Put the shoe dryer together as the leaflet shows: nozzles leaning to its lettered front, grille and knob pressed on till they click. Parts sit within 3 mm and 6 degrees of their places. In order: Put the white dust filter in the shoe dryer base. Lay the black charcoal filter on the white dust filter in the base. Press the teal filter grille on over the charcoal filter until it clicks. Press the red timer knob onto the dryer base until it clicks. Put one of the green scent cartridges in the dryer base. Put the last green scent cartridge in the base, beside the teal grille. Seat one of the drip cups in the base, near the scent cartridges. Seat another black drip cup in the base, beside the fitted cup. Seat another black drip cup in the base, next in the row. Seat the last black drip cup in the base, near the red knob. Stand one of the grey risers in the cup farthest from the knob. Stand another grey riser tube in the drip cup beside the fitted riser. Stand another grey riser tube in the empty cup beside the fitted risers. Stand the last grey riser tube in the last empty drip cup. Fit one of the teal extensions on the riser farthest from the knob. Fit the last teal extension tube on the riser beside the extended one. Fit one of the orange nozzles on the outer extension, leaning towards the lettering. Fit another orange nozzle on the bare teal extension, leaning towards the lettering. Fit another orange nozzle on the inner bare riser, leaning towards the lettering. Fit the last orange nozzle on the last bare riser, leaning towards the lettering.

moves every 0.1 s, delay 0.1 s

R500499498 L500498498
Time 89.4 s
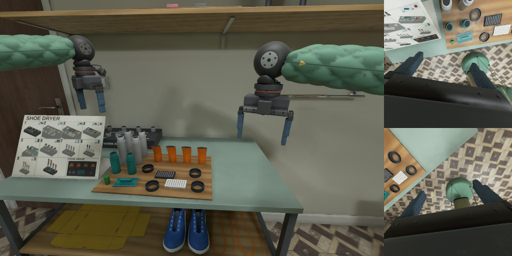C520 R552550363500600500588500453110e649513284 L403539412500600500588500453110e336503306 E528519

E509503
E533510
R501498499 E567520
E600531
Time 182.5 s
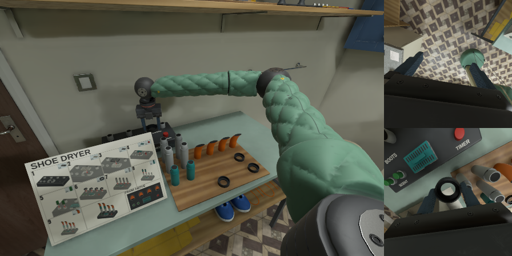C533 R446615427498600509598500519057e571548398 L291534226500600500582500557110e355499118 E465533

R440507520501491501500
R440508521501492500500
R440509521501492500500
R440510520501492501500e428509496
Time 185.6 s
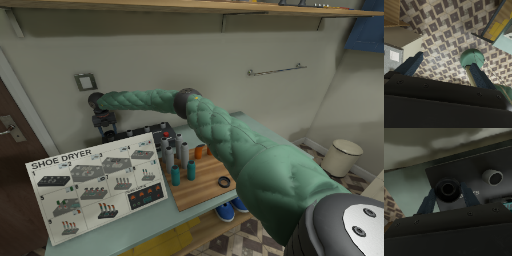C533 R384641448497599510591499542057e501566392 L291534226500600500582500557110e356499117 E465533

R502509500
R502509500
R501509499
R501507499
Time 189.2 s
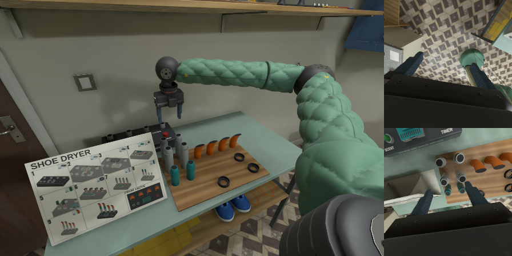C533 R481591407495599510591500542076e606543387 L290534226500600500582500557110e354499118 E465533

R564507474
R563513475
R561519476
R557525477
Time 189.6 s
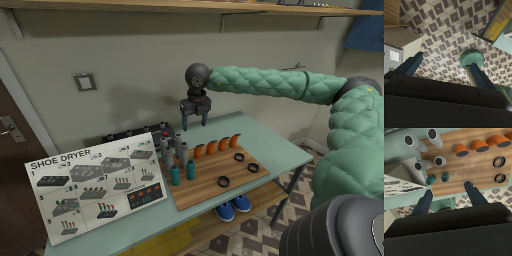C533 R507595396495599510591500542076e631549372 L290534226500600500582500557110e354499118 E465533

R555533477
R548540480
R542548483
R533554487
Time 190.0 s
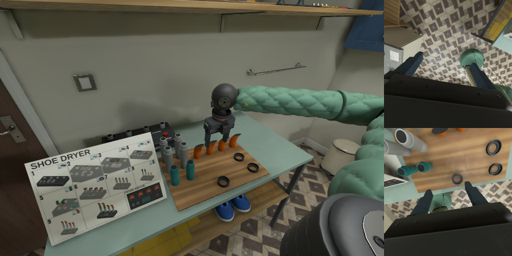C533 R528611387496599509591500542076e651557352 L290534227500600500582500557110e353499119 E465533

R526558489
R517556492
R511551495
R506541497
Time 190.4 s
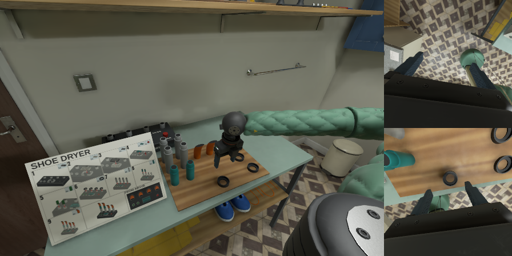C533 R538635383496600509591500542076e659560342 L290534227500600500582500557110e353499119 E465533

R504533498
R502524499
R501515499
R500507499
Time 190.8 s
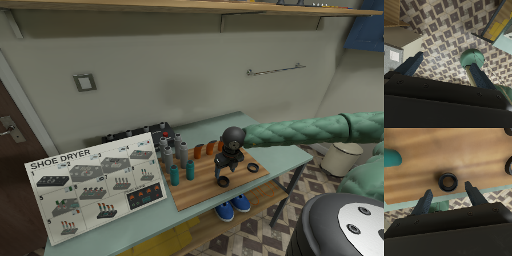C533 R539649382496600509591500542076e658560343 L290534227500600500582500557110e353499119 E465533

hold
hold
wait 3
R500499499
hold
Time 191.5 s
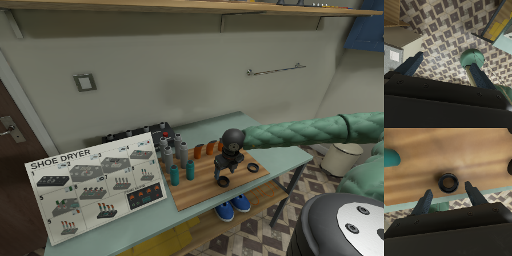C533 R539650382496600509591500542076e657560344 L290534227500600500582500557110e353499119 E465533

hold
hold
R501509500
R502519500
R502523499
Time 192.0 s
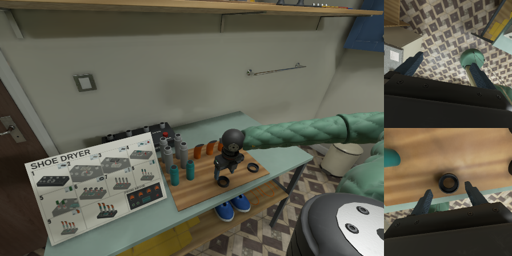C533 R539653382496600509591500542076e657561346 L290534227500600500582500557110e353499119 E465533

R501521500
R500517500
R500510499
R501504499
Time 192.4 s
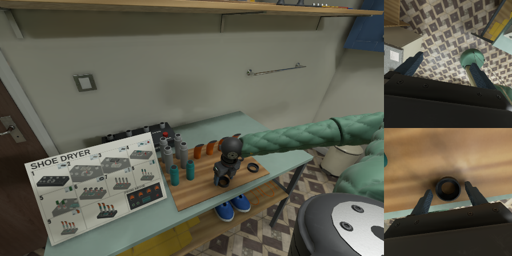C533 R539662382496600509591500542076e655562348 L290534227500600500582500557110e353499119 E465533

hold
hold
R501499499500500501470
hold
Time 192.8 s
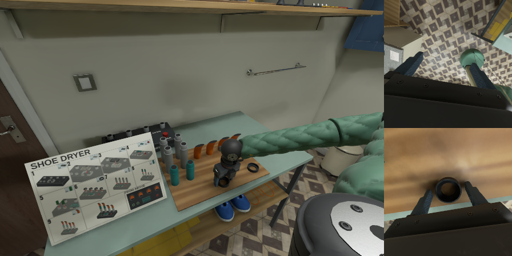C533 R539663382496600509591500542076e655562348 L290534227500600500582500557110e353499119 E465533

R501500500500500500500
hold
hold
hold
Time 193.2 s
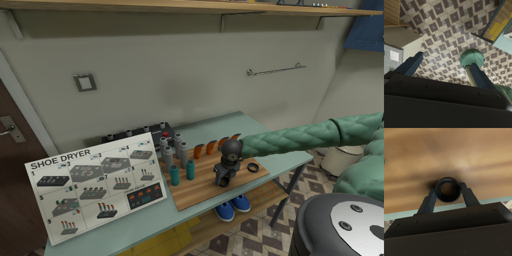C533 R539663382495600509591500542056e655562348 L290534227500600500582500557110e353499119 E465533

R501495500
R501489500
R500477499
R498466500
R493453503
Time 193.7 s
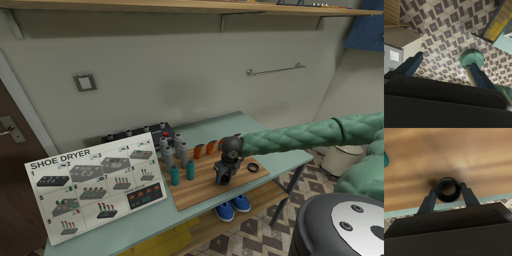C533 R539656382495600509591500542056e657560345 L290534227500600500582500557110e353499119 E465533

R486444508
R477442513
R467447519
R458456524
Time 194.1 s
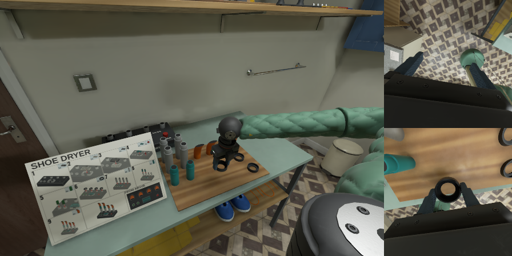C533 R531633387495599509591500542056e652559351 L290534227500600500582500557110e353499120 E465533

R452464528e456496548
R447472530e449495550
R445479531e445495548
R443486532e442497544
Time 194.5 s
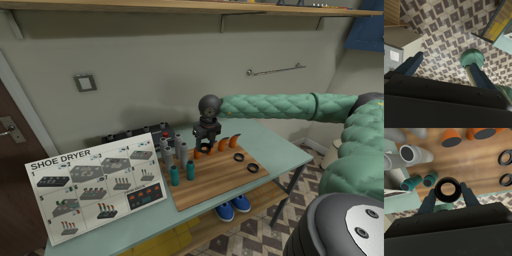C533 R510620399496600508591500542056e633558371 L290534227500600500582500557110e353499119 E465533

R444491532e442496540
R443496532e440498537
R443499533e437500534
R443501533e439500529
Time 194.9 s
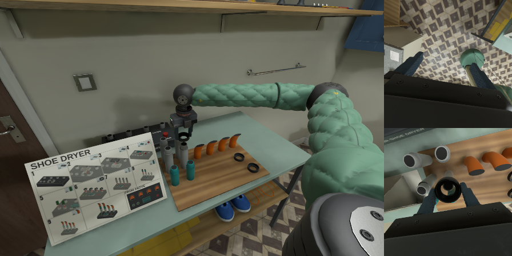C533 R489617411496600508591500542056e615557383 L290534226500600500582500557110e354499118 E465533

R443501532
R443501533
R444501533
R445502533e434502516
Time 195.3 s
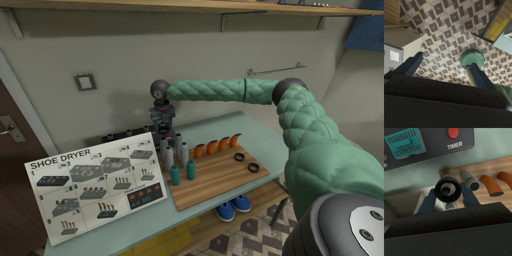C533 R461617428496600508591500542056e583557396 L290534226500600500582500557110e355499118 E465533

R445503533e435501512
R443504534
R444506533
R445509533
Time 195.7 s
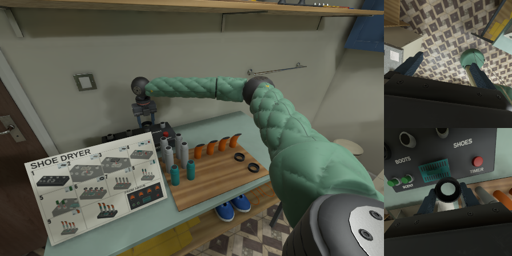C533 R436619442496600508591500542056e556557400 L291533226500600500582500557110e355498118 E465533

R448513531
R452517529
R461519524
R473522518
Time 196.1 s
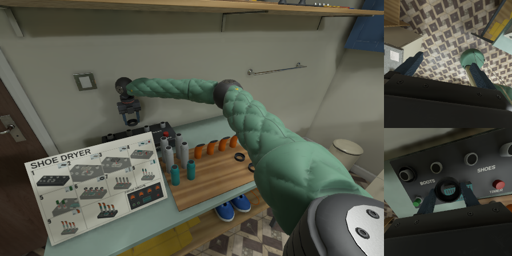C533 R414625455496600508591500542056e531561399 L291533226500600500582500557110e356498117 E465533

R484524511
R495521506
R501514502
R503508500
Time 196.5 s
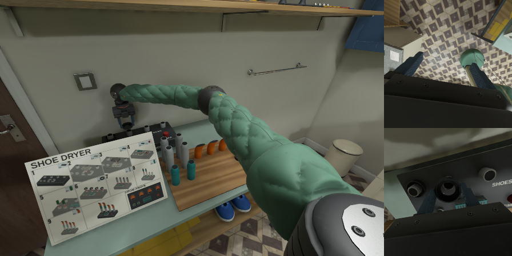C533 R407633459496600509591500542056e524565398 L291533226500600500582500557110e356498117 E465533

hold
hold
hold
hold
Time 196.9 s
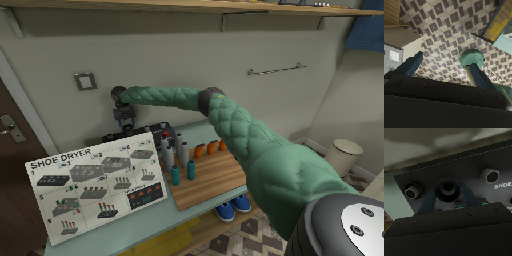C533 R407636459496600509591500542056e523566398 L291533226500600500582500557110e356498117 E465533

hold
hold
R502498500
R502498500
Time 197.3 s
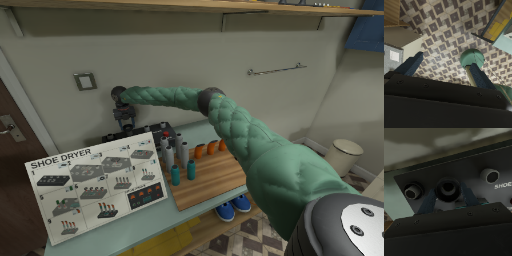C533 R408636459496600509591500542056e524566398 L291533226500600500582500557110e356498117 E465533

R503498500
hold
R502498500
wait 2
R501503499
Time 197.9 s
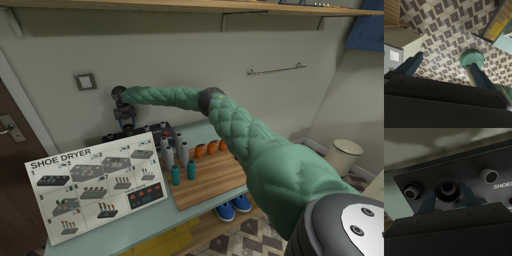C533 R408636460496600509591500542056e524566398 L291533226500600500582500557110e356498117 E465533

R500507499
R500509499
R501509500
R502509500
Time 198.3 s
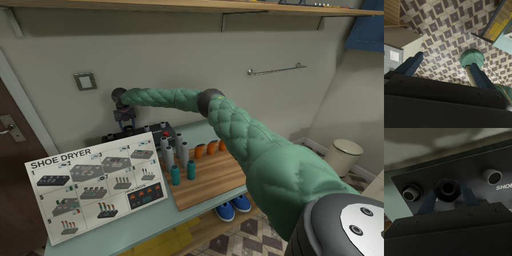C533 R407639460496600509591500542056e523568398 L291533226500600500582500557110e356498117 E465533

R502509499
R501509499
R501509499
R501509500
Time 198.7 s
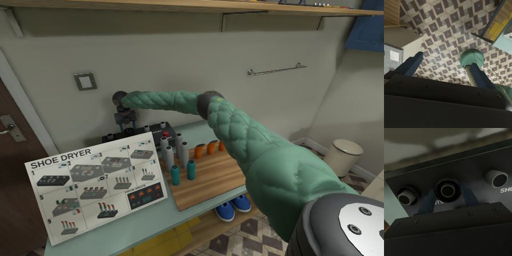C533 R407644460496600509591500542056e522570397 L291533226500600500582500557110e356498117 E465533

R501507500
R501503499
hold
hold
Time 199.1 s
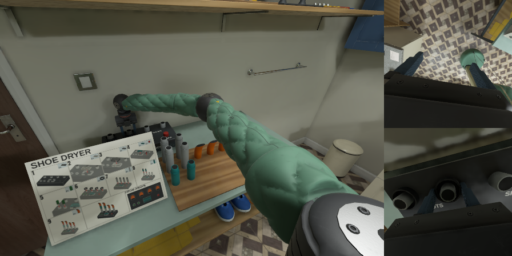C533 R407647460496600509591500542056e522572397 L291533226500600500582500557110e356498117 E465533

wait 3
R501499499
hold
hold
R501499499500500500513
hold
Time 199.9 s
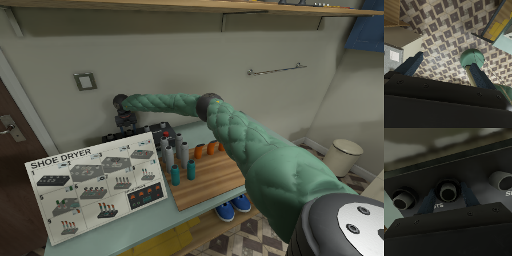C533 R407647460496600509591500542056e522572397 L291533226500600500582500557110e356498117 E465533

hold
hold
R502496500
R502488500
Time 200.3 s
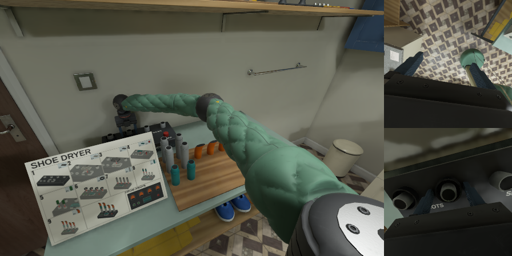C533 R407646459496600509591500542069e522572397 L291533226500600500582500557110e356498117 E465533

R503477499
R510463497
R521454496500500500507
R537454493e533477506
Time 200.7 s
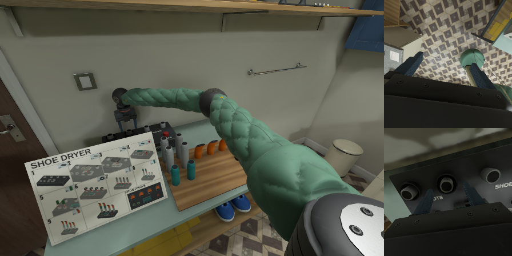C533 R410635459496599509591500542069e525567398 L291533226501600500582500557110e356498117 E465533

R551462490
R561470488499500499500
R565481487498500499500
R565486487
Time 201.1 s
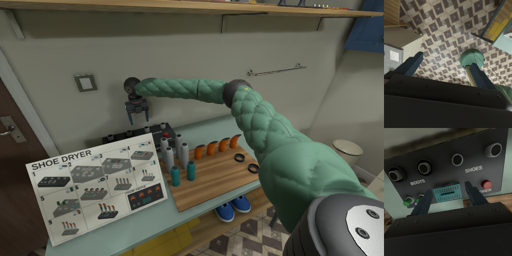C533 R434621453496600509590500543076e554559400 L291534226500600500582500557110e355499117 E465533

R567491487498500499500
R567495486
R569497485498500499500
R569498485498500499500
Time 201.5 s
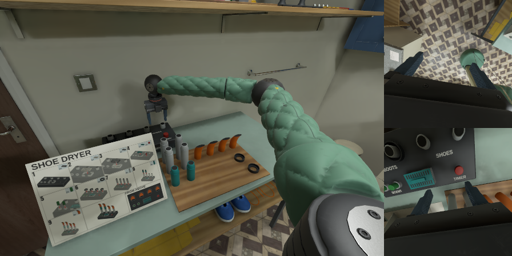C533 R462618447497600507590500543076e582558396 L291535226500600500582500557110e355499117 E465533

R568500486497500499500
R569501486e554499481 Le496498507
R569501486498500499500
R569500486498500499500
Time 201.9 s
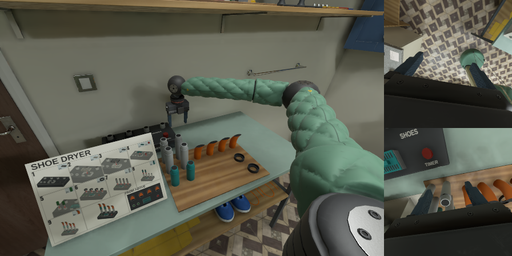C533 R491618441498600505590500543076e608557386 L290534226500600500582500557110e354499118 E465533

R567500486498500499500
R567501486
R569503486498500499500
R567505486
